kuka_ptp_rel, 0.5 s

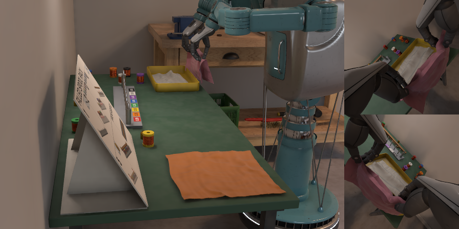R joints 78 73 -66 132 66 -76 51, 435 -269 130, -17 1 -98, 97 15 -17, 1, tips 15 39 123, 21 54 124, 4 57 124. L joints 97 -2 -88 98 59 -93 92, 434 -107 130, -18 0 -98, -98 13 17, 0, tips 17 -39 123, 21 -54 125, 4 -55 125. Torso joints 233. Base. Camera 898 1695 535, -17 -92 -34, -98 18 3

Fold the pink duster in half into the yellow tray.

R: PTP_REL {A1 -0.65, A2 -4.24, A3 -0.54, A4 -6.75, A5 -1.49, A6 1.01, A7 -2.86}
R: GRIP(0.0)
R: SET_thumb({thumb_x 0.1, thumb_y 2.0, thumb_z -0.3})
R: SET_index({index_x -0.1, index_y -2.1, index_z 0.1})
R: SET_middle({middle_x 0.0, middle_y -1.2, middle_z 0.2})
L: PTP_REL {A1 -1.11, A2 0.11, A3 -0.51, A4 -5.93, A5 -1.15, A6 3.53, A7 -4.95}
L: GRIP(0.0)
